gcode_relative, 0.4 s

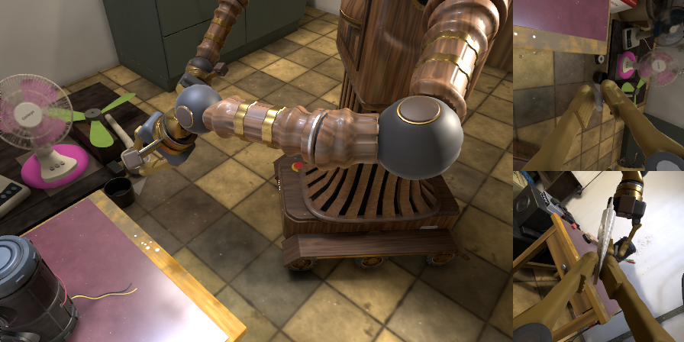R 502 144 574, 1 100 6, 80 -4 60, 4. L 577 316 584, 61 -28 -74, 70 -25 67, 9. Camera 382 842 1054, -2 -73 -69, -100 3 0

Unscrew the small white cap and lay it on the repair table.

T1 G91 G1 X0.0 Y0.0 Z0.0 A0.0 B0.0 C0.0 S0.0
T2 G91 G1 X66.7 Y36.2 Z-47.6 A32.1 B-1.1 C-18.0 S0.1
